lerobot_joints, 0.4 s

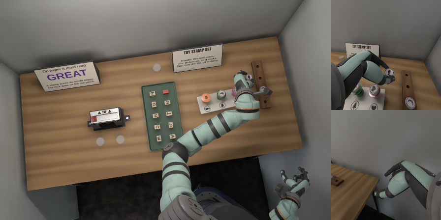R joints 8 5 -51 123 -5 -104 139, 379 -2 937, 50 50 -71, 70 -71 0, 32, tips 13 9 104, 12 70 106, 6 37 62. L joints 27 28 -19 93 18 -91 144, 591 305 918, 64 -20 -74, -26 -97 3, 13, tips 13 -21 105, 13 -57 106, 6 -37 56. Torso joints 312. Base. Camera 88 309 2205, 17 14 -98, 57 -82 -2
{"right_j1.pos": 7.9, "right_j2.pos": 5.4, "right_j3.pos": -51.2, "right_j4.pos": 122.8, "right_j5.pos": -5.3, "right_j6.pos": -104.0, "right_j7.pos": 139.3, "right_grip.pos": 40, "right_thumb_x.pos": 12.7, "right_thumb_y.pos": 8.6, "right_thumb_z.pos": 104.4, "right_index_x.pos": 12.5, "right_index_y.pos": 69.7, "right_index_z.pos": 105.5, "right_middle_x.pos": 5.7, "right_middle_y.pos": 36.6, "right_middle_z.pos": 61.7, "left_j1.pos": 27.1, "left_j2.pos": 28.1, "left_j3.pos": -19.0, "left_j4.pos": 92.8, "left_j5.pos": 17.6, "left_j6.pos": -91.1, "left_j7.pos": 143.8, "left_grip.pos": 16, "left_thumb_x.pos": 12.8, "left_thumb_y.pos": -20.9, "left_thumb_z.pos": 104.7, "left_index_x.pos": 12.6, "left_index_y.pos": -56.6, "left_index_z.pos": 105.5, "left_middle_x.pos": 5.8, "left_middle_y.pos": -37.0, "left_middle_z.pos": 55.9, "t1.pos": 312.1, "forward.pos": 0.0, "left.pos": 0.0, "turn_left.pos": 0.0}

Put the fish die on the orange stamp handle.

{"right_j1.pos": 7.9, "right_j2.pos": 5.4, "right_j3.pos": -51.2, "right_j4.pos": 122.7, "right_j5.pos": -5.3, "right_j6.pos": -104.0, "right_j7.pos": 139.3, "right_grip.pos": 40, "right_thumb_x.pos": 12.6, "right_thumb_y.pos": 8.6, "right_thumb_z.pos": 104.4, "right_index_x.pos": 12.5, "right_index_y.pos": 70.3, "right_index_z.pos": 105.5, "right_middle_x.pos": 5.7, "right_middle_y.pos": 36.6, "right_middle_z.pos": 61.8, "left_j1.pos": 11.9, "left_j2.pos": 36.2, "left_j3.pos": -13.5, "left_j4.pos": 110.3, "left_j5.pos": 22.2, "left_j6.pos": -92.6, "left_j7.pos": 143.5, "left_grip.pos": 0, "left_thumb_x.pos": 13.8, "left_thumb_y.pos": -31.4, "left_thumb_z.pos": 102.2, "left_index_x.pos": 13.9, "left_index_y.pos": -45.5, "left_index_z.pos": 102.7, "left_middle_x.pos": 5.9, "left_middle_y.pos": -37.5, "left_middle_z.pos": 53.5, "t1.pos": 312.3, "forward.pos": -0.1, "left.pos": 0.0, "turn_left.pos": 0.0}
